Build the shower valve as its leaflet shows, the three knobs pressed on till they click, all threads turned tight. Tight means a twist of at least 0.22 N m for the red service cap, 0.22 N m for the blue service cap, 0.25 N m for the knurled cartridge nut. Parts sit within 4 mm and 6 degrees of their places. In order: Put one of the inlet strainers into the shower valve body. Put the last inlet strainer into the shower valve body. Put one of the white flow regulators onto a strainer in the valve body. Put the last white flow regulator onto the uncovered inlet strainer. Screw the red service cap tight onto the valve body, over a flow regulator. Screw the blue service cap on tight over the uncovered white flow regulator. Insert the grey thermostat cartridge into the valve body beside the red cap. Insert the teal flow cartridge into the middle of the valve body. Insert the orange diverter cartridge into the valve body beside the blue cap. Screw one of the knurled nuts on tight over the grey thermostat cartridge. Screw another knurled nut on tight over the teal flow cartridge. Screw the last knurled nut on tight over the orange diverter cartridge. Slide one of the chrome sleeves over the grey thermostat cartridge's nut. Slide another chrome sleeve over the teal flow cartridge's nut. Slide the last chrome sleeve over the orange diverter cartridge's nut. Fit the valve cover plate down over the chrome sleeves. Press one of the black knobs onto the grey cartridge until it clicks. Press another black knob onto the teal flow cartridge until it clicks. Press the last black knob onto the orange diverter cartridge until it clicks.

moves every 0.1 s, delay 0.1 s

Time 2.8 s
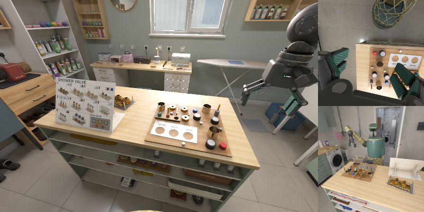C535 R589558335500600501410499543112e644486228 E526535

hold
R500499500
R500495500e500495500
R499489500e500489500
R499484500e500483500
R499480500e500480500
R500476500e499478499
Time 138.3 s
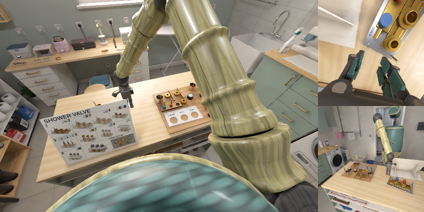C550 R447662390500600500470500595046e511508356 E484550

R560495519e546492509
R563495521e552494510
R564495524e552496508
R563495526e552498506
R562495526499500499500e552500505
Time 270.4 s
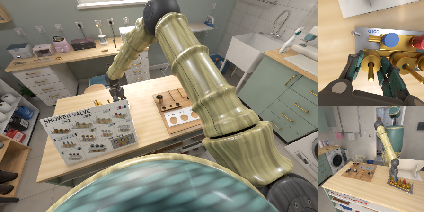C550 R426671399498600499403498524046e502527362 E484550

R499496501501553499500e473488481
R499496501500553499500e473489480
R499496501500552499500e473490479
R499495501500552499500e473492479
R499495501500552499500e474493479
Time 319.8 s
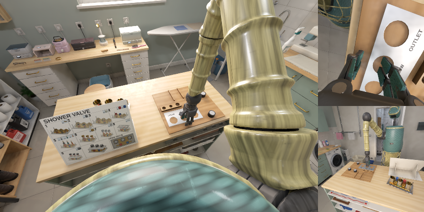C550 R548681369500600500469500595050e548503361 E484550

hold
R500500500500500500460
R500500500500500500460
R499499500500500500460
R499500500500500500462
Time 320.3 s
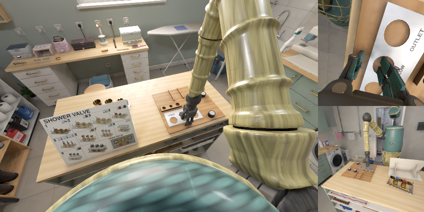C550 R548681369500600500469500595038e547503361 E484550

hold
hold
hold
hold
R500489500
R499477500
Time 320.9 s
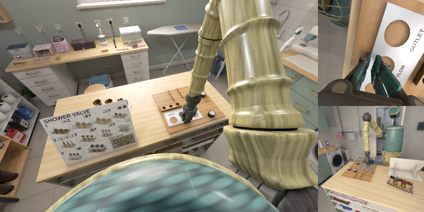C550 R548681369500600500469500595013e547503361 E484550

R493463503500496500500
R485454506500491500500e516461471
R471454513501483500500e515465471
R459461520501475501500e511476478
R448474525500469501500e505491491
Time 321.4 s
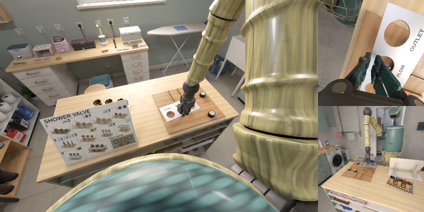C550 R539661373500600500451500587013e553487350 E484550

R442484529500466500500e503504503
R440492530500464500500e501514512
R439494530500463501500e501519516
R440496529500464502500e500523519
R440496529501464502500e498526520
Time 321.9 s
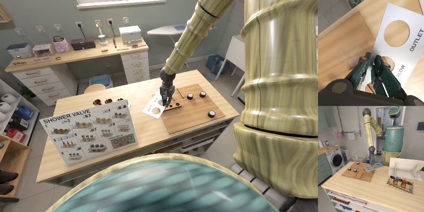C550 R508654387501600499408501539013e555489352 E484550

R439497528501463502500e495529521
R438497526501463501500e491531521
R438496524500464501500
R438496521500464502500
R437496518500464502500
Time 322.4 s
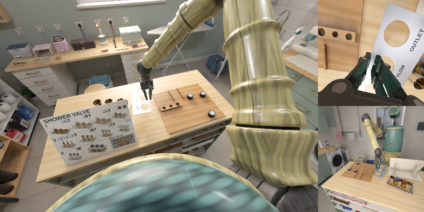C550 R475652401501600499404501471013e550505363 E484550

R436497515500464501500e473531515
R434497511500464501500e471533514
R434497508500464502500e468531511
R435496506500464502500e464529507
R435496504500464501500e461531505
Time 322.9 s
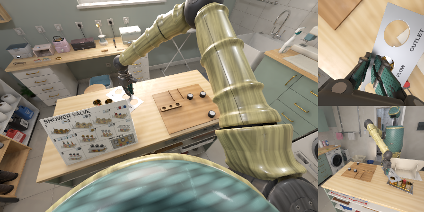C550 R441651407501600499444500417013e534522370 E484550

R438498502500466501500e462530502
R444499502500470501500e464528500
R454500502500475501500
R463501501500480501500
R475504500500486501500
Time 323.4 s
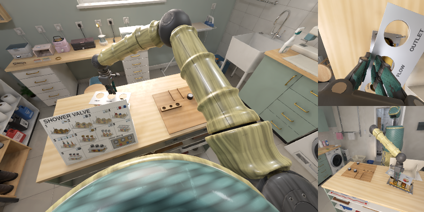C550 R412650408501600500497500400013e514538370 E484550

R484506500500492501500
R493503500500496501500
R499500500
hold
hold
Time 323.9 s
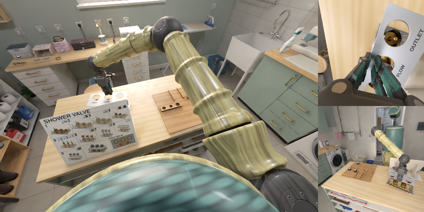C550 R406652408500600500509500400013e508542370 E484550

hold
R499507500
R499514499499500500500
R500516499
R500512500e500510502
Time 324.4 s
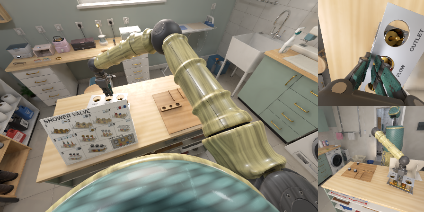C550 R405656408500600500509500400013e507544370 E484550

R500509499e500509502
R500508499500500500510e499506501
R500503500500500500509e500503501
R500501500
hold
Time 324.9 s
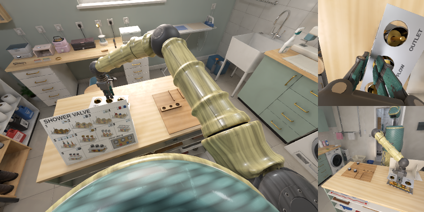C550 R405660408500600500509500400022e507548371 E484550

hold
hold
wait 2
R500490499
R500479499
R500466500
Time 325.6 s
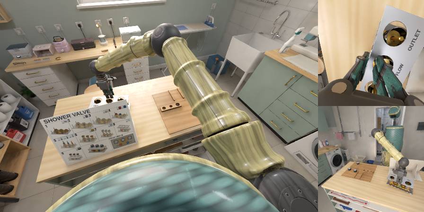C550 R405658408500600500509500400022e507548370 E484550

R500458499
R500453500e509475496
R501455499500502501500e512477497
R507464498502509506500
R513474495504516512508
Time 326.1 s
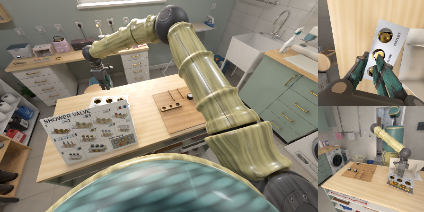C550 R406635408498600501506501400022e511535369 E484550

R519486494505523517500
R522495493504527521500e548468498
R523499492502528523500e546469495
R522500491500527524500e536467489
R519500492499523522500e523467485
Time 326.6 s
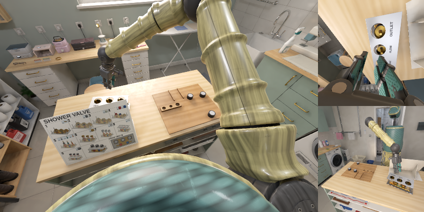C550 R416630405467593515461501408030e533516367 E484550

R517499492498520521500
R515499494497518519500
R512500494496514515500
R509499495496510513500e443461456
R509498496497510512500e448473462
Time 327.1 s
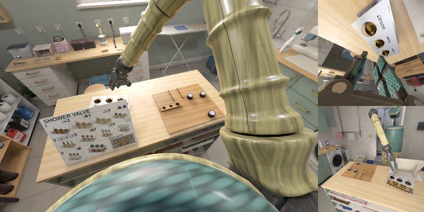C550 R424630401443579524437477426030e528494352 E484550

R511498497497510512500e464485473
R515501496495513517500e481495487
R519504494492516523500e499504503
R521507493490517528500e520515522
R521510492488516530500e539527537
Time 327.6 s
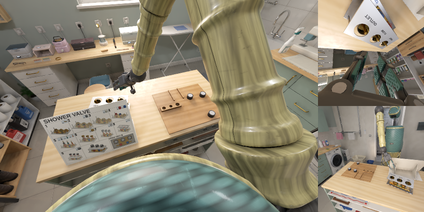C550 R432630399427561532433448446030e514487341 E484550

R521515491486514531500e553541548
R521520491485512531500e561555553
R520529492485510531500e544566549
R518539492485507531500e516572541
R513546492487504527500e505575535
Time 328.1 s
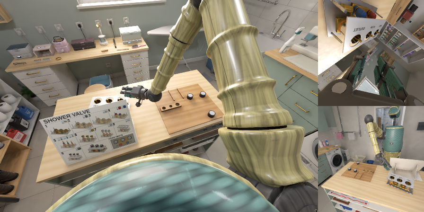C550 R443641395412525539465408480030e536510364 E484550

R509547493490502522500e511576531
R508542495492501517500e516569524
R508535497493501513500e514556516
R504525497495500509500
R501516497497500506500
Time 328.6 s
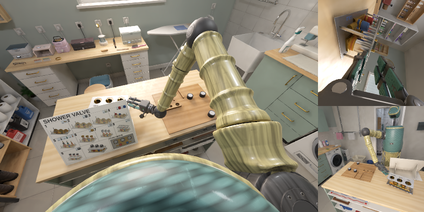C550 R448662393409502541497400498030e541545378 E484550

R500509498499500503500
hold
hold
hold
hold
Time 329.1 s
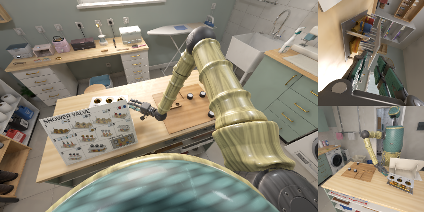C550 R449665392409499541501400500030e543552380 E484550

hold
R494498503
R487496507499500501500
R483496508
R483497508
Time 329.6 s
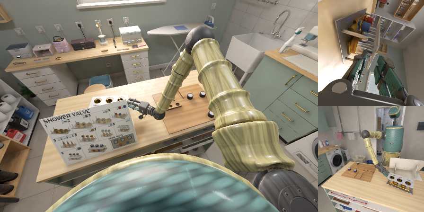C550 R445664394409499541502400501030e541552380 E484550

R484498507
R486499506
R492500504
R497500501
hold
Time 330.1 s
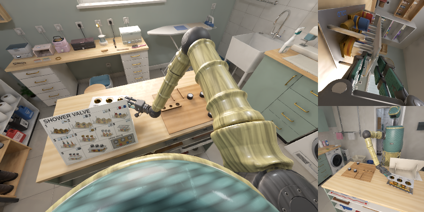C550 R439664397409499541502400501030e538553379 E484550

R500499500500500500470
hold
hold
R500500499
hold
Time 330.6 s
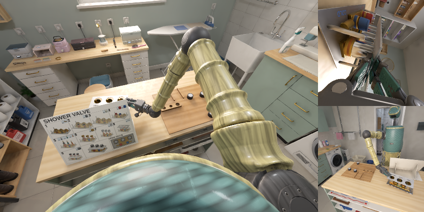C550 R439664397409499541502400501004e538552379 E484550

hold
hold
R499498500500499502500
R500496500500499503500
R500497499
R499498498
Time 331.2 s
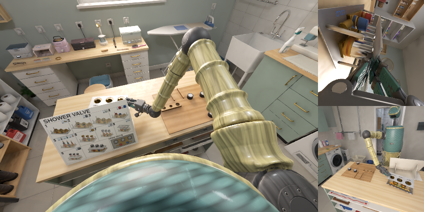C550 R439663397408497540503400501004e538553379 E484550

R497499497
R497499496
R497499496500501501500
R497499496
R497499496500500502500
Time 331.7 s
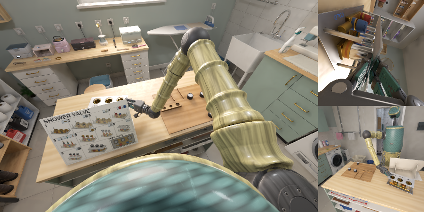C550 R438663396409497541503400501004e537553379 E484550

R498499496
R499499498500500502500
hold
R500500499
R500501499
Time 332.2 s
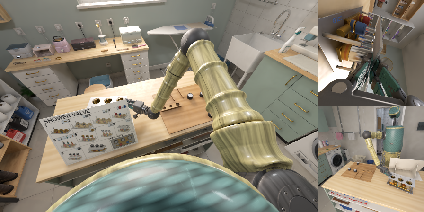C550 R437663394409496541504400501004e537554379 E484550

R499502500
R499503500
R500504499
R500504499
R500505499
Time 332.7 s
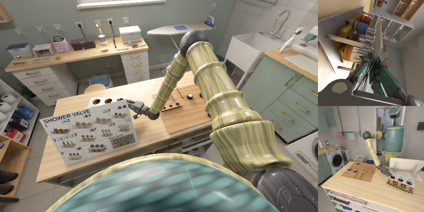C550 R437664395409495541505400500004e536555380 E484550

hold
hold
R500502500
R500499500
R501496500
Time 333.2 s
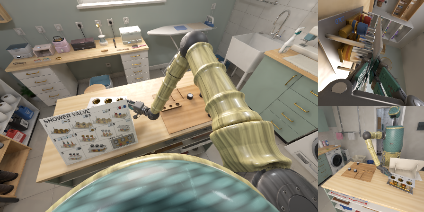C550 R437664395409495541505400500004e536556380 E484550

R501494500
hold
hold
R500500499
R500501500
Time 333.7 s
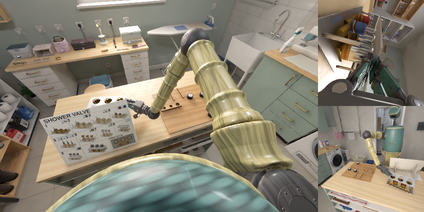C550 R437663394409496541504400501004e537554379 E484550

R500503500
R500504500
R500504499
R500504499
hold
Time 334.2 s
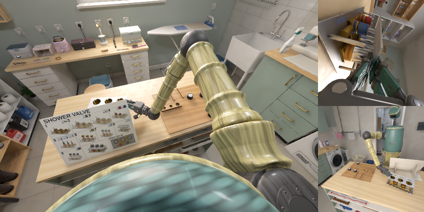C550 R437665394409496541504400501004e537555380 E484550

hold
hold
R499505500
R499510500500500500500
R500510500500500499500
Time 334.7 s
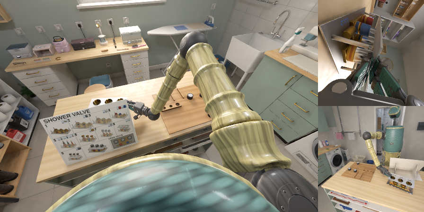C550 R437667394409497541504400501004e536557380 E484550

R500506500
R500503499499500500500
R500501499
hold
hold
R500500499500500499510
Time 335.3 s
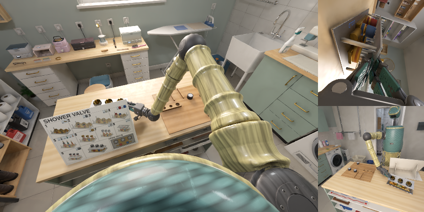C550 R437670394409498541503400501004e535559380 E484550

R500500500500500499509
R500499500
hold
hold
hold
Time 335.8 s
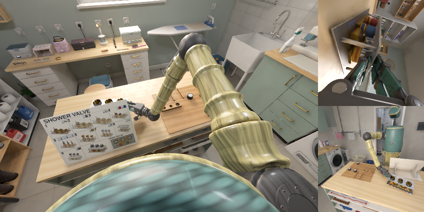C550 R437670394409499541502400501015e535558380 E484550

R508500496
R517500491e508497501
R524498488e512495501
R524494488e512492500
R517487492e512486499
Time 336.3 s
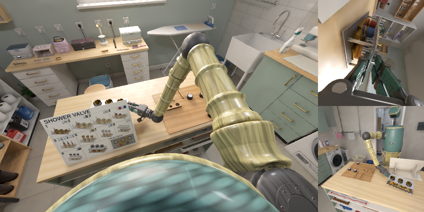C550 R445670391409499541502400501015e538558380 E484550

R510479496
R512478501500500497500
R519483506499500492540
R533488512498500486540
R545492516498499481540
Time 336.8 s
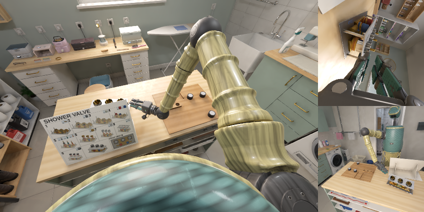C550 R454660391409507541494400502025e545545379 E484550

R555496519497498477530e508443481
R560500521496498475500e502444478
R562502521496497474500e498449478
R563503522496497473500e495456478
R563503523496496473500e492462480
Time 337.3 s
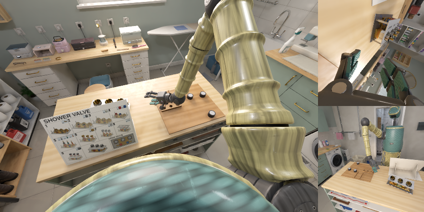C550 R485660402419546535452412505066e549517369 E484550

R563503522495496474500e488469482
R564502522494495474500e484475484
R563503522494494474500e477483488
R563503523494494474500e465492492
R564502523494494474500
